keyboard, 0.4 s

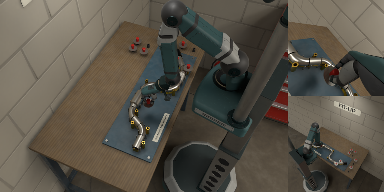R 24 1159 836, 0 100 0, -98 0 21, 7, tips 15 31 124, 16 61 126, 6 45 63. Base. Camera 2162, 0 80 60, 100 0 0

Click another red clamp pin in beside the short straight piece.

> a2 s83 q13 x7 thumb 1 0 1
